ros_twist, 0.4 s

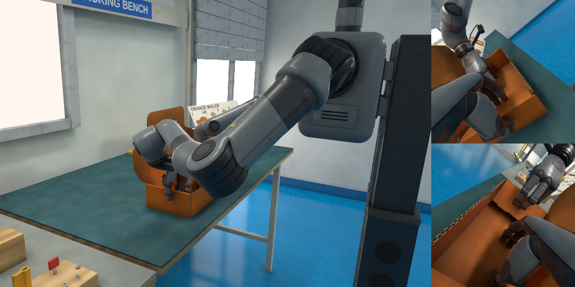R 511 -68 839, 0 0 -100, 6 100 0, 53, tips 17 12 124, 27 84 125, 6 81 125, -13 41 67. L 493 90 886, 0 -5 -100, -1 100 -5, 39, tips 17 -22 123, 26 -76 125, 6 -79 124, -13 -40 64. Base. Camera -16 931 1299, 39 -89 -24, -91 -41 4

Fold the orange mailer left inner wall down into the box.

right_twist: {linear: {x: 0.000, y: 0.000, z: 0.000}, angular: {x: 0.00, y: 0.00, z: 0.00}}
right_gripper: {position: 0.038}
right_thumb: {thumb_x: 0.003, thumb_y: 0.015, thumb_z: -0.003}
right_index: {index_x: 0.001, index_y: -0.013, index_z: 0.001}
right_middle: {middle_x: 0.000, middle_y: -0.019, middle_z: -0.005}
right_ring: {ring_x: 0.000, ring_y: 0.000, ring_z: -0.007}
left_twist: {linear: {x: 0.001, y: 0.010, z: -0.011}, angular: {x: 0.16, y: 0.01, z: 0.00}}
left_gripper: {position: 0.031}
left_thumb: {thumb_x: 0.001, thumb_y: -0.004, thumb_z: 0.001}
left_index: {index_x: 0.000, index_y: 0.007, index_z: 0.001}
left_middle: {middle_x: 0.000, middle_y: 0.007, middle_z: 0.000}
left_ring: {ring_x: 0.000, ring_y: 0.000, ring_z: 0.000}
cmd_vel: {linear: {x: 0.000, y: 0.000}, angular: {z: 0.000}}
